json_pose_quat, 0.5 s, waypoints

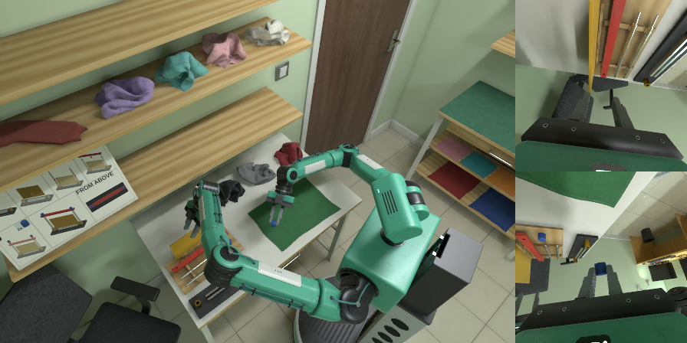R 477 53 175, -25 78 -57, -95 -30 0, 20. L 716 310 205, 10 55 -83, -97 24 4, 42. Base. Camera 84 673 1405, 39 -50 -77, -80 -60 -1
{"right": {"position": [0.477, 0.053, 0.175], "rotation": [0.273, -0.715, 0.525, 0.372], "gripper": 0.020}, "left": {"position": [0.716, 0.310, 0.205], "rotation": [0.219, -0.586, 0.755, 0.197], "gripper": 0.042}, "base": [0.000, 0.000, 0.000]}

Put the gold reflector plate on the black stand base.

{"right": {"gripper": 0.000}, "left": {"position": [0.740, 0.295, 0.190], "rotation": [0.285, -0.585, 0.725, 0.225]}}
